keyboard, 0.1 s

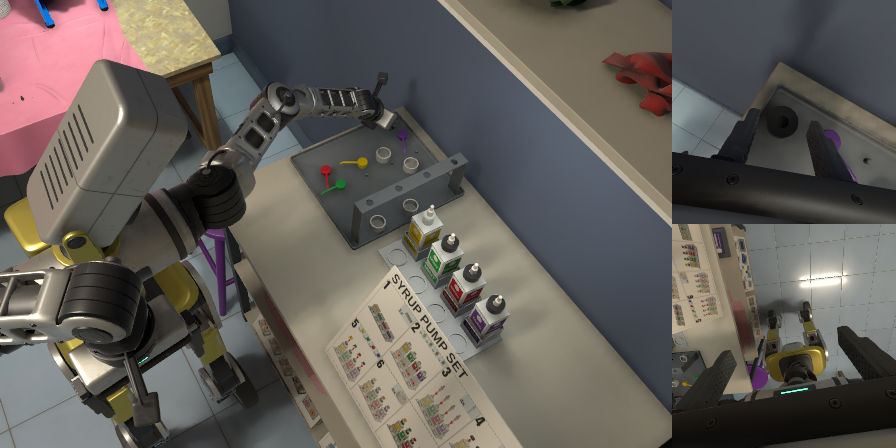R -191 716 234, 0 100 0, -79 0 -62, 110. L 194 1257 1149, 42 76 49, 76 0 -65, 52. Base. Camera 1302, 3 84 54, 100 -4 0

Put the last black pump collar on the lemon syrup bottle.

L> d2 f4 w3
